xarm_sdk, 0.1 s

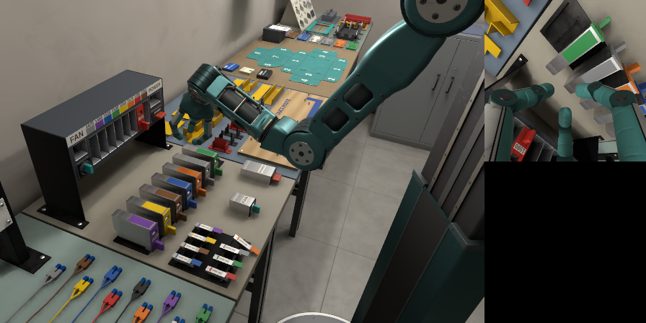R 467 -328 144, 25 -20 -95, 13 98 -17, 32, tips 0 -25 152, 21 12 152, -21 12 152. Base. Camera 394 551 684, -7 -81 -58, -100 4 7
arm.set_servo_cartesian([467.2, -328.2, 143.5, -169.9, 15.8, 175.0])
arm.set_gripper_position(186)
arm.move_thumb(0.0, -25.3, 151.9)
arm.move_index(20.7, 12.0, 151.7)
arm.move_middle(-20.9, 12.0, 151.7)
base.move(0.0, 0.0, 0.0)

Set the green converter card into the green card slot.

arm.set_servo_cartesian([432.2, -333.5, 128.1, -173.0, 10.6, 180.3])
arm.set_gripper_position(210)
arm.move_thumb(0.0, -26.4, 151.9)
arm.move_index(23.1, 13.0, 152.3)
arm.move_middle(-23.1, 13.4, 152.3)
